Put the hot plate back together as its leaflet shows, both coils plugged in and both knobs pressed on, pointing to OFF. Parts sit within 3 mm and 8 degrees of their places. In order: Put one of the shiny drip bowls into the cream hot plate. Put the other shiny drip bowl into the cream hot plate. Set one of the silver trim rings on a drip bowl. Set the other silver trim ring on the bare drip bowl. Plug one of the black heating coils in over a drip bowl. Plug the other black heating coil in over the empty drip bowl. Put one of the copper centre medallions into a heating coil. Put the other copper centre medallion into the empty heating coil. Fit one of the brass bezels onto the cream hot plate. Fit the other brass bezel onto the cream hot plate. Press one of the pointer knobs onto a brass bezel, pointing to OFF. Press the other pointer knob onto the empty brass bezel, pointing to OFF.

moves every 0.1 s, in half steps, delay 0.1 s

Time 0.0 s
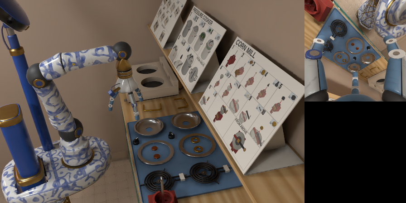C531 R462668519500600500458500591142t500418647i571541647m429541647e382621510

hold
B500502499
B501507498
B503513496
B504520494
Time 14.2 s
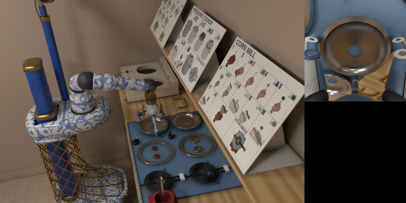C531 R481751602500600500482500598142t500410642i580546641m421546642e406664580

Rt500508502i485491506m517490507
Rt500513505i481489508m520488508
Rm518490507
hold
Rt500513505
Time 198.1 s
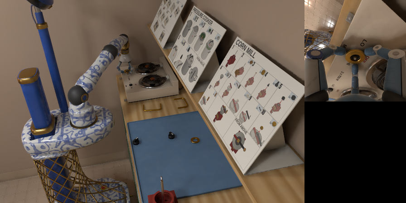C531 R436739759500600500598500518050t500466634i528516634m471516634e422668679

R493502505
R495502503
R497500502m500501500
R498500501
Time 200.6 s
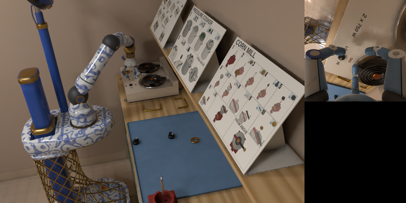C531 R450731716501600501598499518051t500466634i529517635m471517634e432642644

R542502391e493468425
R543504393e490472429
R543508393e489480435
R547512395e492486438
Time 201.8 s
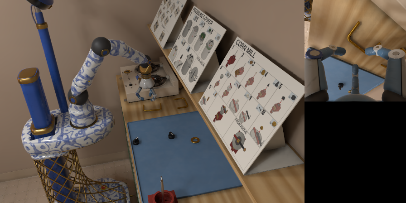C531 R477738646500600500598500519051t500466634i529517635m471517634e426631601

R546504394e499510452
R549504394
R552504395
R554506398499502498500
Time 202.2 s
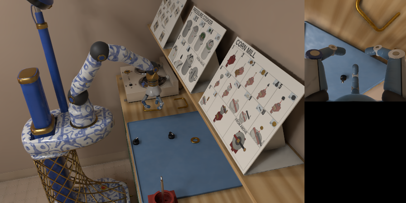C531 R486738626499600500598501519051t500466634i529517635m471517634e426633593

R554508398
R554510398e518532452
R557510399
R558512400
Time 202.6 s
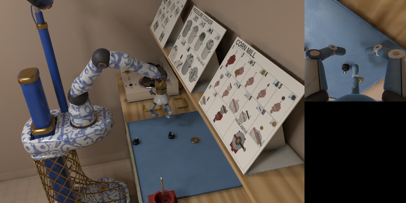C531 R497740604500600500598500518051t500466634i529517635m471517634e429638584

R559516402
R560522403
R564526406
R571530416e544574472
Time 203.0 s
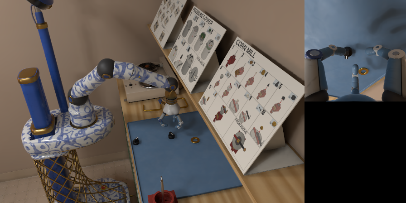C531 R509744584499600500598501518051t500466634i529517635m471517634e434648576

R581532428
R593530444499500498500
R597524461
R580516479
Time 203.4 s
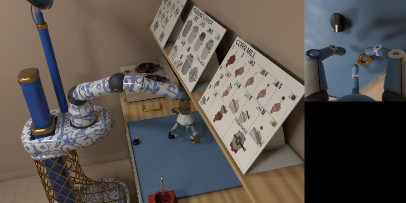C531 R526750569499600500598501518051t500466634i529517635m471517634e446666573

R558508492
R530502501
R512500504
hold
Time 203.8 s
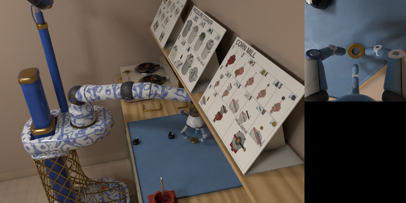C531 R536752567499600500598501518051t500466634i529517635m471517634e456682580

hold
hold
R500500500
R500502500
R499514503
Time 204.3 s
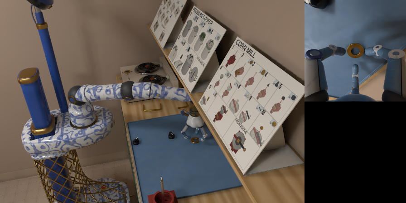C531 R536752567500600500598500518051t500466634i529517635m471517634e456682580

R499524503
R499528503
R500524500
R500514500
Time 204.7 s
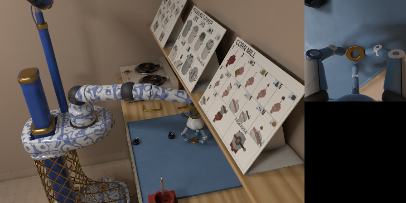C531 R536756568500600500598500518051t500466634i529517635m471517634e456683580

hold
hold
Rt500503498i497498498m502498498
Rt500505498i496497498m504497498
Ri496497499m504497499
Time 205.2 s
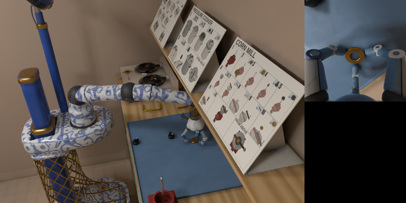C531 R536757568500600500598500518050t500467634i529517634m471517634e456683580

Ri496498500m505498500
Rt500499501i499500500m502499500
Ri497499499m502499499
Rt500501500i494497497m505497497
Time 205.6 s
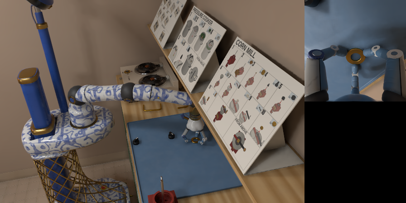C531 R536757568500600500598500518043t500470633i526515633m475514633e456683580

hold
Rt500504498i493496498m507497498
hold
hold
R500494500m506498498
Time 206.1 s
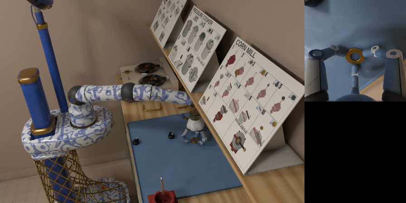C531 R536757568500600500598500518040t500470633i524513633m476513632e456683580

R499486503
R492482513i493497497
R480480528
R466480552
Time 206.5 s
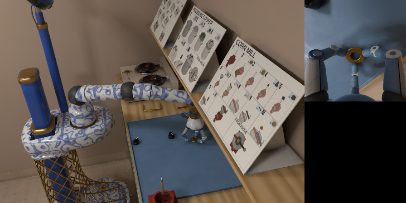C531 R536755569500600500598500518039t500470633i524513633m476513633e456681580

R450482573e462420487
R439482588
R436482594
R437484596
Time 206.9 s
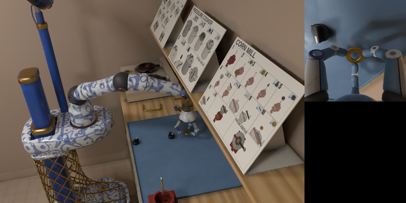C531 R526752582500600499598500518039t500471633i524513633m476513633e449665578

R437486596
R437488596e472450524
R435488597
R435488597
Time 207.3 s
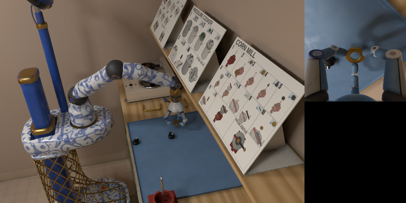C531 R513749602501600499598499518039t500471633i524513633m476513633e442652583

R437486596
R439488595
R439490592m507497497e485472535
R439488592
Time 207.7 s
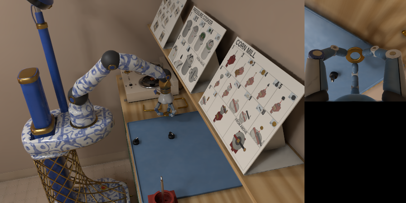C531 R500747622501600499598499518039t500471633i524513633m476513633e437643591

R439488592
R439486595
R439482595
R440480594
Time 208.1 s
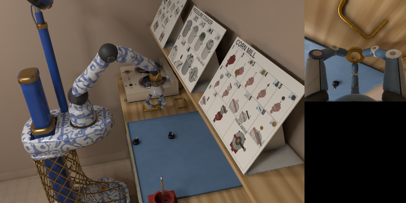C531 R488744642501600499598499518039t500471633i524513633m476513633e434637600

R439478595e488486539
R439476595
R440476594
R440476594
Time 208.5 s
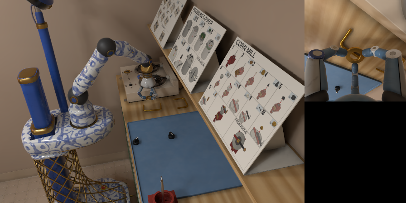C531 R474739664501600500598499518039t500471633i524513633m476513633e430633612

R438478593
R435480593
R434484591e498504547
R437488589
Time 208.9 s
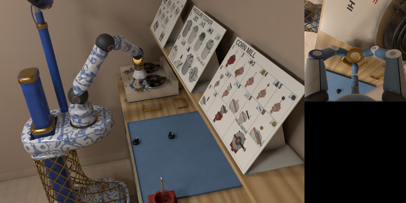C531 R462735682501600500598499518039t500471633i524513633m476513633e428632620

R443490583
R454494568
R469498547
R487498523
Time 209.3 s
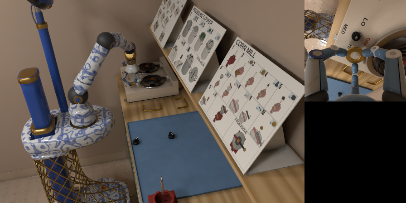C531 R450733699501600500598499518039t500471633i524513633m476513633e428633630

R496500508
hold
hold
Rt500503499i493496496
hold
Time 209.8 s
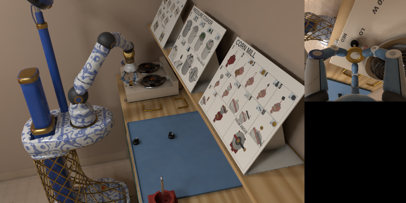C531 R449733702500600500598499518039t500471633i524513633m476513633e428634632

R498498501
R490500510
R481502518
R481506518
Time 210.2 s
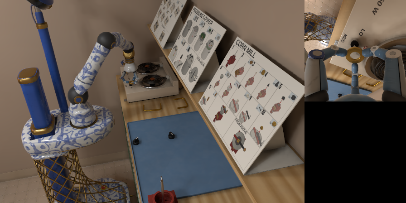C531 R448733703500600500598500518039t500470633i524513633m476512633e428634633

R486512512
R493520505
R498524501
R500516500
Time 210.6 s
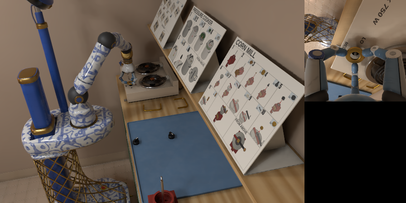C531 R445736705500600500598500518039t500470633i524513633m476512633e428635636

hold
hold
hold
R502504499
R503506501
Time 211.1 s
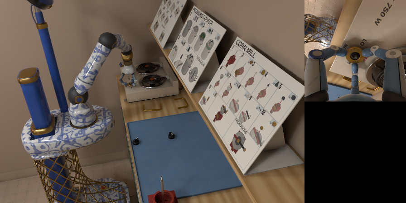C531 R445738706500600500598499518039t500470633i524513633m476512633e429636636

R501508502
R500508500t500503499i494498497m505498498
Rt500501500i498499499m502499499
Rt500499500i501500500m499500500
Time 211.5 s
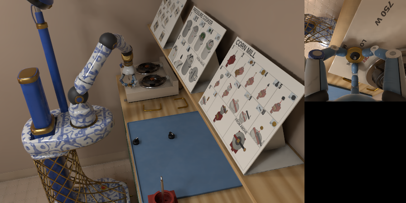C531 R445739706500600500598500518039t500470633i524513633m476512633e429637637

Rt500498500i501501500m499501500
Rt500497500i502501500m498501500
Rt500497500i503502500m497502500
Rt500496502i505503502m495503502
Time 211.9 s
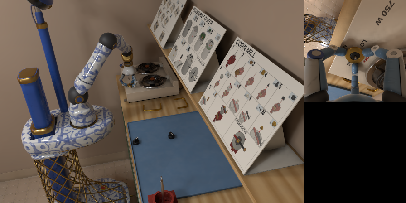C531 R445740706500600500598499518043t500468633i525514633m475513633e429637637

Rt500498502
Rt500500501i502502501m498502501
hold
Rm500501500
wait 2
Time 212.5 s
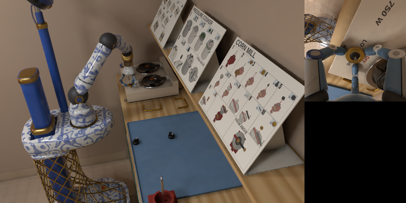C531 R445740706500600500598499518050t500466634i529517634m471516634e429637637

R500494500
R500486500
R500474500
R501468497e495494486
R501466487
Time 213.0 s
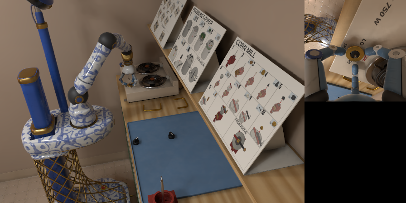C531 R445737706500600500598499518051t500466634i529517634m471516634e428635636

R504468473498498501500
R505476443498492501500
R509484417500484500500
R511496396500478500500
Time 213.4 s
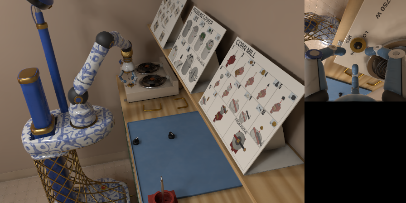C531 R446731700500600500598500520051t500466634i529517634m471516634e425632630

R511506388500474500500
R512514386498472501500e465476434
R511516388498470501500
R511518388498470501500
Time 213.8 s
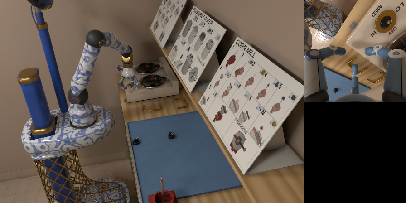C531 R448731677501600501593499537051t500466634i529517634m471516634e417625616

R510518387498470501500
R510518387500472500500
R510516387500472500500e464492457
R512514386498472501500
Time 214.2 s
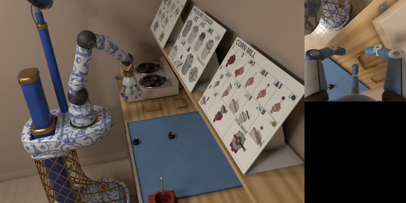C531 R450736651500600501581499558051t500466634i529517634m471516634e406621603

R512512386497470499500
R512514386499470498500
R510514387499472498500e478506447
R512514386498472501500
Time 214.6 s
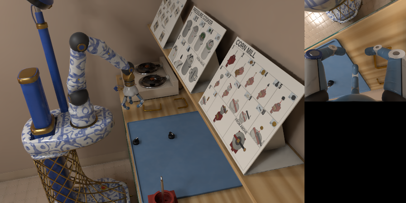C531 R452738630500600501569499572051t500466634i529517634m471516634e401621597

R513514384497472499500
R513516384497472499500
R512514386499472498500
R513514387499470498500
